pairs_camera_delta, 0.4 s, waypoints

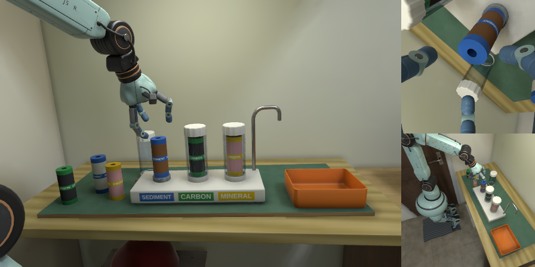R -135 -29 791, 26 74 62, -96 29 6, 76, tips 0 -45 146, 40 23 146, -40 23 146. Base. Camera 385, -6 -97 -23

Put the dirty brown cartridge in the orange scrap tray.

position x=+9 y=+57 z=+27 rotation rx=-0.1 ry=+0.0 rz=+0.1 grip=-13 thumb thumb_x=+0 thumb_y=+8 thumb_z=+0 index index_x=-7 index_y=-4 index_z=+0 middle middle_x=+7 middle_y=-4 middle_z=+0
